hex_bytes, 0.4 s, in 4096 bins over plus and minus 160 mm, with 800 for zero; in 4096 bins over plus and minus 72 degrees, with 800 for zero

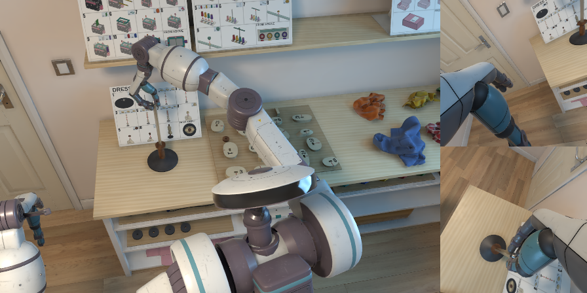R -271 997 1176, 46 89 -1, -89 46 3, 12, tips 21 40 153, 30 72 155, 6 73 155. L -582 1045 634, 0 100 0, 38 0 -92, 119, tips 22 14 152, 30 -130 154, 6 -130 154. Base. Camera 2150, 1 73 68, 100 -1 0

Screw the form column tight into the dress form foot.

7EF7E08158079D0B7BECA8067F57FC80781D7FA8007C5801800800800800800800000800800800800800800800800800800800800
